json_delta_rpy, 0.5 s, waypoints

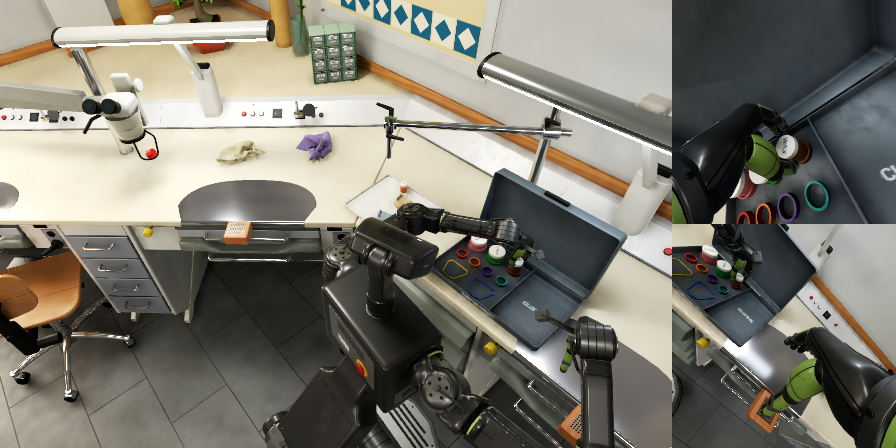R 354 -312 246, -1 0 -100, 95 33 0, 96, tips 15 -12 123, 21 106 124, 4 106 125, -13 107 122, -28 104 102. L 603 27 60, -1 0 -100, -99 -13 1, 45, tips 15 -17 125, 24 -77 126, 6 -77 125, -10 -40 66, -22 -39 59. Base. Camera -346 -494 1235, 33 62 -71, 85 -53 -6

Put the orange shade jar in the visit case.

{"right": {"position": {"x": 0.0, "y": 0.1, "z": 0.0}}, "left": {"position": {"x": -8.0, "y": 3.6, "z": 27.9}, "thumb": {"thumb_x": -0.2, "thumb_y": -0.2, "thumb_z": 0.0}, "index": {"index_x": 0.0, "index_y": 0.1, "index_z": 0.0}, "middle": {"middle_x": 0.0, "middle_y": -0.5, "middle_z": 0.4}, "ring": {"ring_x": -0.1, "ring_y": 0.0, "ring_z": -0.6}, "little": {"little_x": 0.3, "little_y": 0.0, "little_z": 0.1}}}
